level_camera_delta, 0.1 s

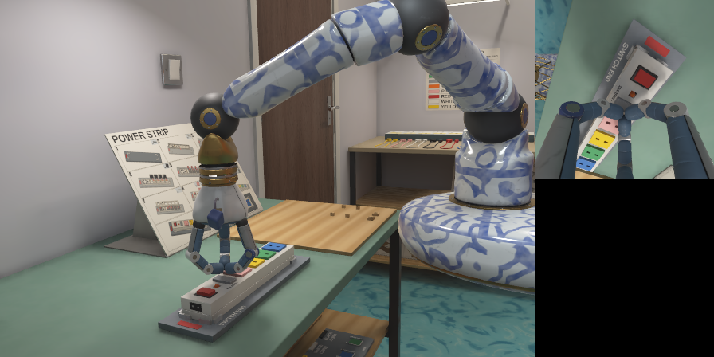R -82 290 726, 0 100 0, -88 0 48, 3, tips 0 -11 131, 8 4 130, -7 4 130. Base. Camera 348, -1 19 98, 100 4 0

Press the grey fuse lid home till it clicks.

R500486500501500500526t500487502i512507503m487507503 B500500500
